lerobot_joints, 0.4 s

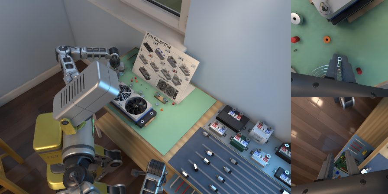R joints 101 67 -95 128 96 -91 67, 339 -247 912, 0 0 -100, 10 99 0, 27. L joints 93 110 -105 108 -95 79 -101, 247 534 814, -1 0 -100, -99 17 1, 10. Torso joints 337. Base. Camera 242 -535 1938, 12 60 -79, 98 -18 0
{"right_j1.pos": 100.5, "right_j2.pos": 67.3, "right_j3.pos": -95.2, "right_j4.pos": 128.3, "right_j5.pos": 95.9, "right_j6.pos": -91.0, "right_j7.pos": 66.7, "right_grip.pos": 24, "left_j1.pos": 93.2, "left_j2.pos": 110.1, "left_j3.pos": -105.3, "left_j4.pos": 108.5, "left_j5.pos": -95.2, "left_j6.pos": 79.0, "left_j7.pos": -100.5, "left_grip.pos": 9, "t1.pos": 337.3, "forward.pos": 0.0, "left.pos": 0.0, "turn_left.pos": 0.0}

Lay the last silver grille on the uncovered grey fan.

{"right_j1.pos": 100.3, "right_j2.pos": 67.3, "right_j3.pos": -95.4, "right_j4.pos": 128.3, "right_j5.pos": 95.7, "right_j6.pos": -90.8, "right_j7.pos": 66.7, "right_grip.pos": 24, "left_j1.pos": 97.7, "left_j2.pos": 114.1, "left_j3.pos": -97.7, "left_j4.pos": 120.9, "left_j5.pos": -93.2, "left_j6.pos": 91.3, "left_j7.pos": -92.6, "left_grip.pos": 0, "t1.pos": 338.6, "forward.pos": 0.1, "left.pos": -0.1, "turn_left.pos": 0.0}
